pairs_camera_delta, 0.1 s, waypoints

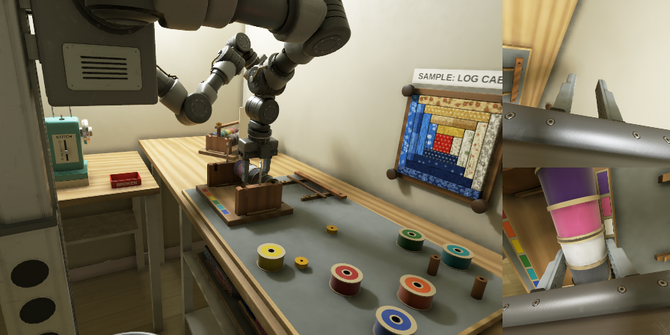R 11 29 945, -9 92 39, 88 -11 46, 57. L 86 -313 1223, 65 63 43, 54 -77 33, 30. Base. Camera 1206, 4 -95 -31

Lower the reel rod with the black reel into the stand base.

R: position x=+0 y=+0 z=+0 rotation rx=+0.3 ry=+0.0 rz=+0.1 grip=-9 | L: position x=+0 y=-1 z=-1 | base forward=+0 left=+0 turn_left=+0.0
